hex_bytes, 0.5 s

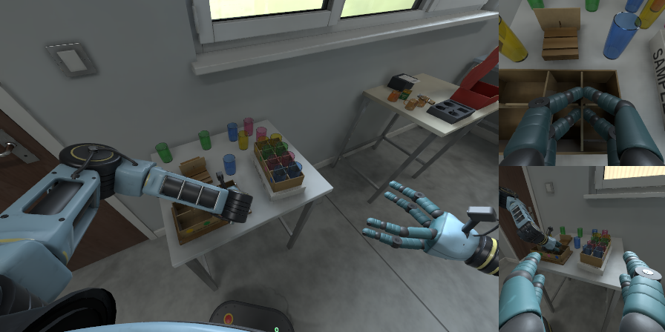R 296 364 195, -69 22 69, 71 2 70, 112, tips 19 -66 131, 19 66 131, -19 66 131, -19 -66 131. L -92 562 350, -28 76 59, 90 -1 44, 0, tips 19 8 129, 19 -5 127, -19 -7 130, -19 7 130. Base. Camera 628, 0 75 66, 100 0 0

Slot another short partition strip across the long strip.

800800800800800800000800800800800800800800800800800800800800800800800800800D2180089382780075083A8007268458008D5846800800800
